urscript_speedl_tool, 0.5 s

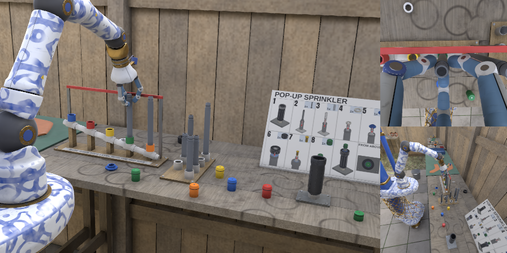R -209 353 1504, 14 93 34, 65 17 -74, 20, tips 0 -20 146, 15 7 146, -15 9 146. Base. Camera 581, 1 28 96, 100 -3 0

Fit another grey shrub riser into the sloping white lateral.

speedl(in_tool([-0.032, 0.028, -0.061, 0.00, 0.05, 0.06]), a=5)
rq_move(181)
set_thumb([0.000, -0.018, 0.002])
set_index([0.021, 0.012, 0.000])
set_middle([-0.019, 0.010, 0.000])
set_base([0.000, 0.000, 0.000])
